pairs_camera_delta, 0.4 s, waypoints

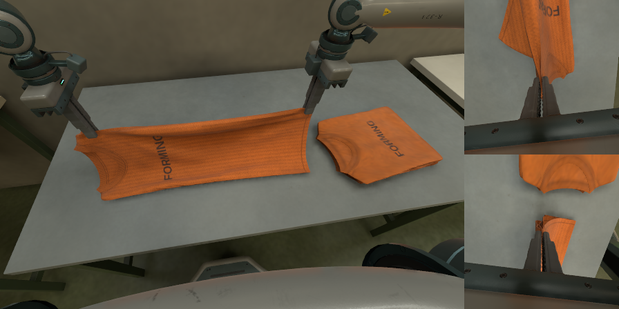R 225 -136 592, 0 57 82, 15 81 -56, 4. L -379 -61 540, 0 58 82, 16 81 -57, 5. Base. Head -8 55. Camera 1393, 0 -57 -82

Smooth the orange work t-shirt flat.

R: position x=-4 y=-4 z=+50 rotation rx=-1.2 ry=+0.0 rz=+0.0 grip=-1 | L: position x=-5 y=-4 z=+50 rotation rx=-0.6 ry=+0.3 rz=+0.5 grip=-2 | base forward=+0 left=+0 turn_left=+0.0
